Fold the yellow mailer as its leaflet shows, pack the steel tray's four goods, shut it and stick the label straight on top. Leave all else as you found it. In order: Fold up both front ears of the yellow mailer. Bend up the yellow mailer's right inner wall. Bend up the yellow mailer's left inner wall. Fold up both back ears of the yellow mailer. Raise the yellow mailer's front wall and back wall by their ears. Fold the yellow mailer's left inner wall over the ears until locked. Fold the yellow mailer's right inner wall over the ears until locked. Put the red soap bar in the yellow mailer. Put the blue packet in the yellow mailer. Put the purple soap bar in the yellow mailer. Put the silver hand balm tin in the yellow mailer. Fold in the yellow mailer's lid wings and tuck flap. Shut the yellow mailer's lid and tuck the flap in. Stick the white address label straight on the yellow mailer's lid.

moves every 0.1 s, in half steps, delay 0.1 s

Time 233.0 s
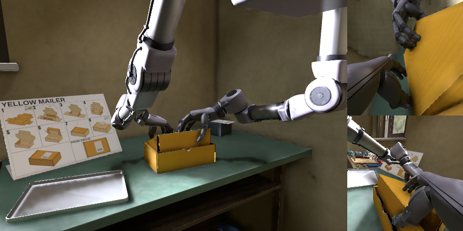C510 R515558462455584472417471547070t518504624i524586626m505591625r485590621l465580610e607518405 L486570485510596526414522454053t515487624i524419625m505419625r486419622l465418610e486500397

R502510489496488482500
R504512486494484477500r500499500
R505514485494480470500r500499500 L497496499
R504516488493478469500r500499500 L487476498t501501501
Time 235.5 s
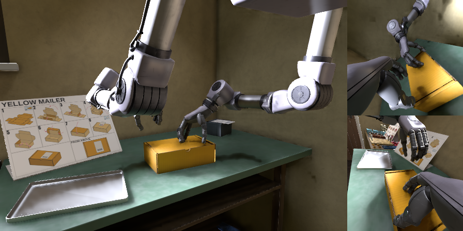C510 R517562460492593464404502528071t515504624i524589626m505590626r485589622l463588609e599517414 L477546461510596526414521454054t515488624i524419625m505419625r486419622l465418610e484511371

R511484494t500505500i500496500m500495500r501494500l501495500 L493496475497498499500t500494500i499505500m500505500r500505500l501504500
R516460497499502498500t500508500i499493500m500492500r501493500l501493500 L483492451493494498500t500491500i499508500m500508500r501508500l501507500
R529452503508504506500t500510500i499490500m500490500r501492500l501493499 L471486430491492499500t500489500i499510500m500510500r501510500l502509500
R544460510515508512500t500511500i499490500m500489500r501491500 L464482417491490499500t500490500i499511500m500511500r501511500l502510500
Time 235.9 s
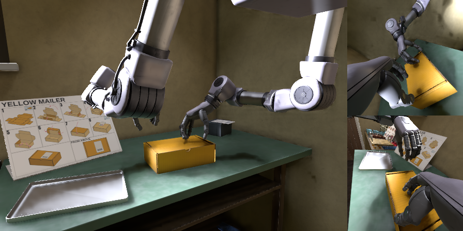C510 R520557459492593464404503529059t515510624i524584626m505583626r486582622l465581611e600517414 L474545454510597524415520451041t515481624i523425625m505425625r487425622l466423610e482511367

R553478511520510514500t500511500i499489500m500489500r501490500l501495499 L466482410490490497500t500491500i499511500m500511500r501511500l502510500
R551492512522512513500t500509500i499495500m500495500r500495500 L467484412490490497500t500491500i499511500m500511500r501511500l502510500
R550496514522512513500t500503500i499494500m500495500r500496500l501496500 L465484413490490497500t500491500i499509500m500506500r501506500
R550498514522512515500t500503500l501496500 L464484411489490498500t500492500i500504500m500506500r501506500l501506499
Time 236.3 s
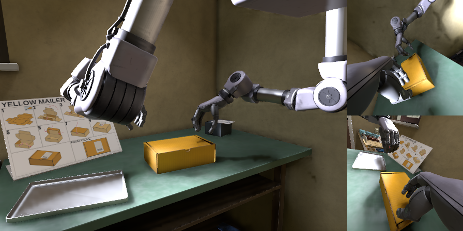C510 R530553463480596480407488536036t515522624i523573626m505572626r487572622l466575609e615517409 L467541435510598518419518444016t515469624i522439625m505439626r488439622l468436610e475509349

R551498512522512515500t500505499i500494499m500497499 L464484411489490498500t500497500i500503500l501505499
R551498512524512515500t500501500i500499500m500499500l500499500 L463482413490490497500t500499500i500501500m500501500l501504500
R549500512524510515500l500499500 L469484424493490498500t500494498i500505499m500502499
R547500513522510515500m500501500 L477490442493492498500t500499500i500501500m500501500l500500501
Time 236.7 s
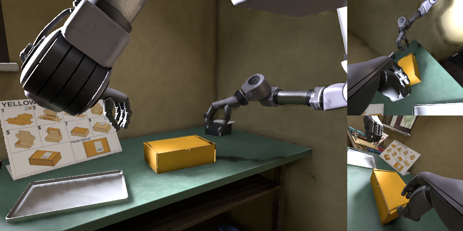C510 R540552466468595498413472540029t515525624i522569626m505569625r487570622l467571609e631514404 L459537416510599512424515436007t515464624i521443625m505442626r488443622l470442609e465500329

R550500514522512515500 L486494467t500498500i500501500m500501500l500501500
R550498514524512515500 Lt501492498i500504499m500503499
R545500512521512512500 L500500500t500501500i500499500m500501500l500500499
R536502511516510509500 Lm500499500
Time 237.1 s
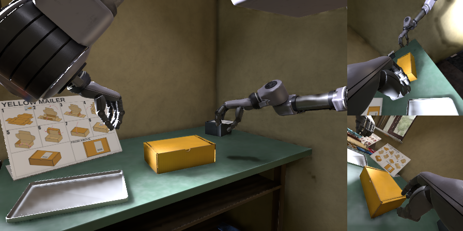C510 R550551470459590516420456541031t515523624i522570626m505570625r487570622l467571609e643509397 L457536410511599510426514434000t516458623i521446625m505445625r488443622l470443610e461494320

R522502507511506507500
Lt500502501m500499500
hold
R500500500
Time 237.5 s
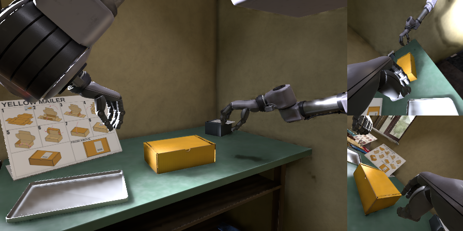C510 R554551471456587523424450541031t515523624i522570626m505570625r487570622l467571609e645507392 L457536410511599509426514434005t515463624i521444625m505443625r488443622l470442609e461494320

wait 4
L498500501
hold
hold
hold
B504497497
B513489489
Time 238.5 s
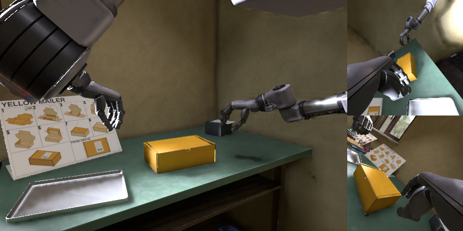C510 R554551471456587523424450541031t515523624i522570626m505570625r487570622l467571609e645507392 L456536410511599509426514434005t515463624i521444625m505443625r488443622l470442609e461494321

L499500504 B524480480
B532474474
B531475475
B522482482
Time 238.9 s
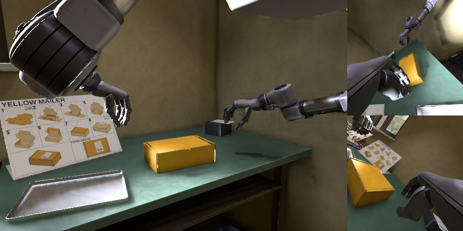C510 R561551483457587526426450545031t515523624i522570626m505570625r487570622l467571609e647507399 L460536427511599509423514438005t515463624i521444625m505443625r488443622l470442609e460494337

hold
hold
hold
hold
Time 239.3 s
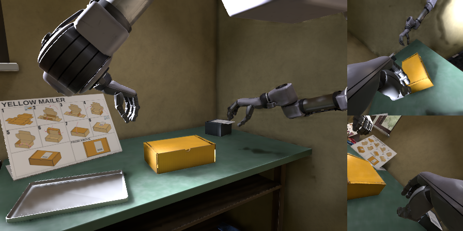C510 R566551490458587527427450547031t515523624i522570626m505570625r487570622l467571609e649507404 L463536438511599508421514441005t515463624i521444625m505443625r488443622l470442609e460494348

hold
hold
hold
hold
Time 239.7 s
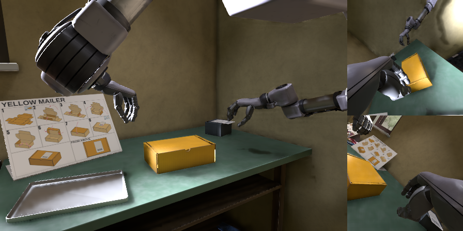C510 R565551490458587527427450547031t515523624i522570626m505570625r487570622l467571609e649507404 L463536437511599508421514440005t515463624i521444625m505443625r488443622l470442609e460494347

hold
R500506500e500506500 L500506500e500506500
R500522500e500520500 L500520500e500520500
R500536500e500536500 L500536500e500536500
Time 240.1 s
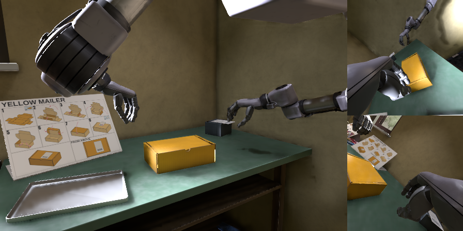C510 R565552490458587527427450547031t515523624i522570626m505570625r487570622l467571609e649507404 L462537437511599509421514440005t515463624i521444625m505443625r488443622l470442609e460494348

R500536500e503538501 L500538500e500538500
R500528500e503530501 L500528500e498530501
R500514500e502516499 L500514500
hold
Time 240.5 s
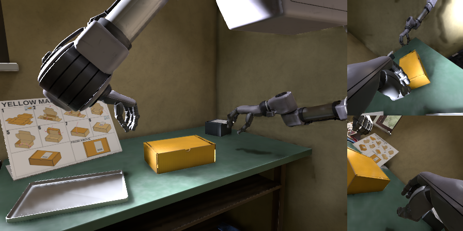C510 R565559490458587527427450547031t515523624i522570626m505570625r487570622l467571609e649515404 L463544437511599508421514440005t515463624i521444625m505443625r488443622l470442609e460502348

L500500500
hold
hold
R507514525499500498500
R514528552501502496500
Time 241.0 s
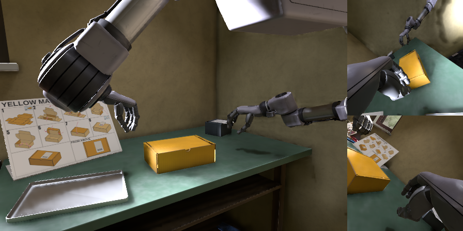C510 R565560490458587527427450547031t515523624i522570626m505570625r487570622l467571609e649515404 L463544437511599508421514440005t515463624i521444625m505443625r488443622l470442609e460502348

R519528578
R524524591503502501500
R528512598504502505500
R531500599505504509500
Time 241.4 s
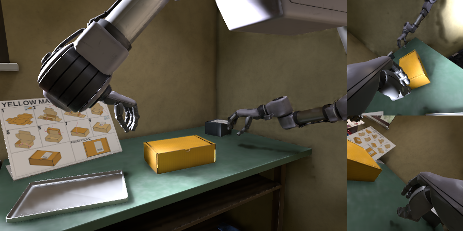C510 R570565508459587528427450547031t515523624i522570626m505570625r487570622l467571609e648518416 L463544437511599509421514440005t515463624i521444625m505443625r488443622l470442609e460502348

R535490598508506512500
R536484595509508514500
R540476594510510516500
R543472591512512515500
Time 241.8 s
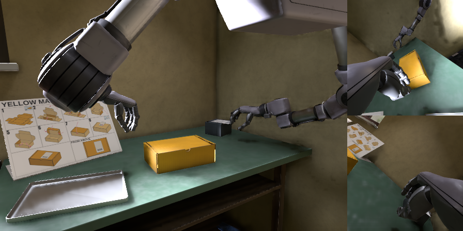C510 R578562529452581534435441547031t515523624i522570626m505570625r487570622l467571609e646519430 L463544437511599509421514440005t515463624i521444625m505443625r488443622l470442609e460502347

R545470586514512514500
R545470579514514514500
R542474559511512513500
R536482540510510509500
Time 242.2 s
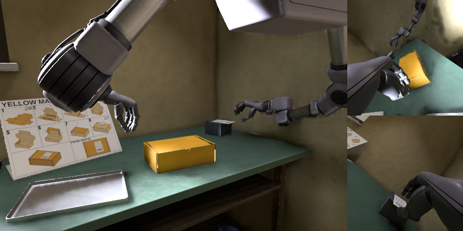C510 R587556547447571545446430547031t515523624i522570626m505570625r487570622l467571609e645518441 L463544437511599509421514440005t515463624i521444625m505443625r488443622l470442609e460502347

R522492520
R507496508503504501500
R501498502
hold
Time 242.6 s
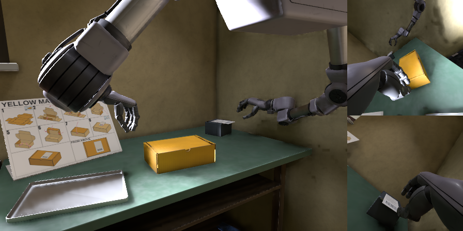C510 R591553551446568550450427546031t515523624i522570626m505570625r487570622l467571609e646517444 L463544437511599509421514440005t515463624i521444625m505443625r488443622l470442609e460502348

hold
hold
R487518511505500507500t500503500i500497500m500497500r500497500l501497500
R474536522510500511500t500504499i500496499m500499500
R463542526513500512500t500501500i500498499r500498500l500499500
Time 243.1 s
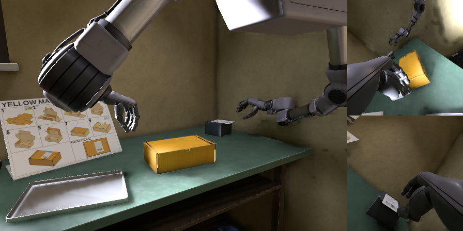C510 R591555552445567551451425545031t515524624i522569626m505570625r487570622l467570609e643518445 L463544437511599508421514440005t515463624i521444625m505443625r488443622l470442609e460502348

R465542527510502511500t500501500i500499500m500500501r500499500l500499500
R469536526507502508500t500505499i500497500m500498500
R475528524t500501500i500500501m500499500
R476524523i500501500m500498499
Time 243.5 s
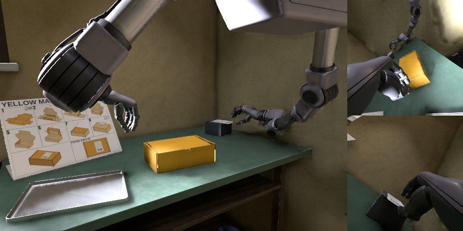C510 R583563558440557556458418540025t515527624i522566625m505568626r487568622l468568609e628519454 L462544437511599508421514440005t515463624i521444625m505443625r488443622l470442609e460502348

R478522521m500499500
R486512514
R495504504
hold
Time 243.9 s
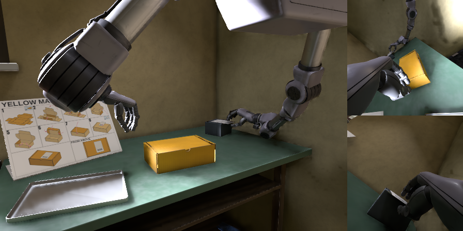C510 R579567562440557556458418539025t515527624i522567625m505567625r487567622l468568609e620517462 L462544437511599509421514440005t515463624i521444625m505443625r488443622l470442609e460502348

Rt500501500i500498500m500498500r500498500l500498500
Rt500504500i500495500m500495500r500495500l501495500
Rm500495500r500495500l501495500
Rt500504500i500495500m500495500r500494500l501495500
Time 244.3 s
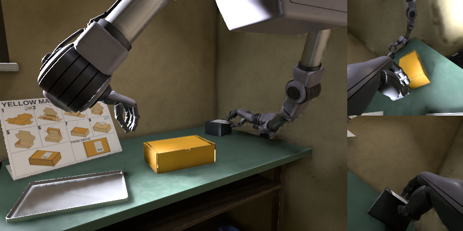C510 R579567562441557556458418540022t515528624i522565625m505565625r488565622l468566609e620517462 L463544437511599508421514440005t515463624i521444625m505443625r488443622l470442609e460502348

Rt500504500i500495500m500495500r500494500l501495500
Ri500495500m500495500r501494500l501495500
Rt500504500i499494500m500495500r501494500l501494500
Rt500504500i499494500m500494500r501494500l501494500
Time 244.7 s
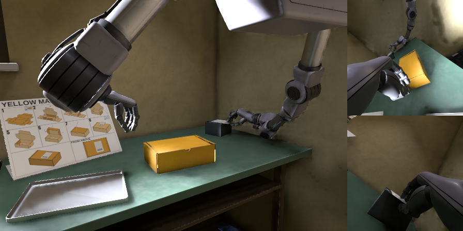C510 R579567562441558556458418540010t515533624i521559626m505558626r488558622l469559609e620517462 L463544437511599509421514440005t515463624i521444625m505443625r488443622l470442609e460502348

Rt500504500i499494500m500494500r500495500l501495500
Rt500504500i500499499m500499499
Rt500502500i500497499m500498499r500497500l501497500
Rt501507498i500495498m500496498r500495499l501495500
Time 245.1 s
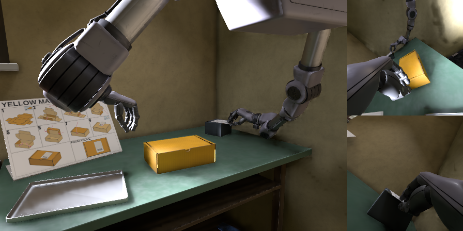C510 R579567562440557556458418539004t515535625i521554626m505555627r489552622l471553610e620517462 L463544437511599508421514440005t515463624i521444625m505443625r488443622l470442609e460502348

Rt501507497i499494498r500497499
Rt501509497i499494498m500495498r500497499
hold
Rm500496499
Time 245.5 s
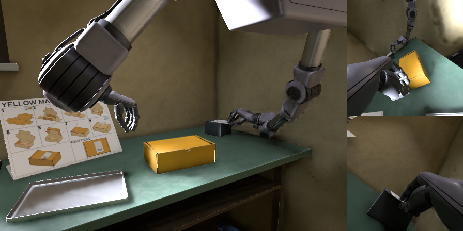C510 R579567562440557556458418539002t515536624i521553625m505554626r489550622l472548610e620517462 L463544437511599509421514440005t515463624i521444625m505443625r488443622l470442609e460502348

Rt501509498
Rt501510497i500494498m500496498r500497499
Rt501511496
Rt501512496i499493498m500495498r500496498
Rt501513496
hold
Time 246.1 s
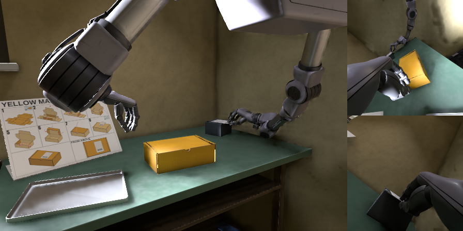C510 R579567562440557557458418539001t515537624i521552626m505554626r489550622l472548610e620517462 L463544437511599509421514440005t515463624i521444625m505443625r488443622l470442609e460502348

R500504500t501514496i499492497m500495498
R498496501
R495488504
R494482506
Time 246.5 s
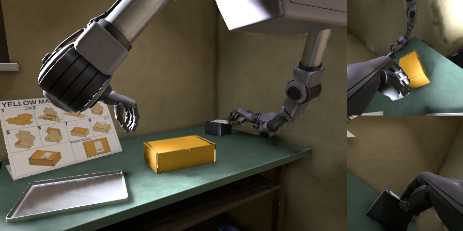C510 R579566562440557556458418539000t515538624i521552626m505553626r489550622l472548610e621517461 L463544437511599508421514440005t515463624i521444625m505443625r488443622l470442609e460502348

R492480507
R491476510
R491472510
R491468510
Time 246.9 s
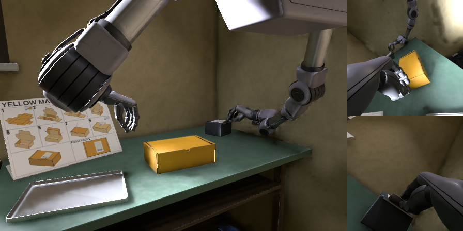C510 R577562563441558556458418539000t515540624i521551625m505551625r489549622l472548610e622518459 L463544437511599508421514440005t515463624i521444625m505443625r488443622l470442609e460502348

R491464510
R491462510
R490460508
R491454505
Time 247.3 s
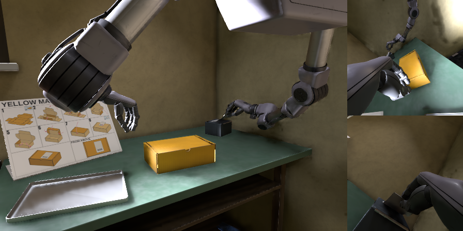C510 R575554565441558556458418540000t515541624i521551626m505552626r489547620l472548610e624518458 L463544437511599509421514440005t515463624i521444625m505443625r488443622l470442609e460502348

R495448504
R501442502
R504442499
R503462497
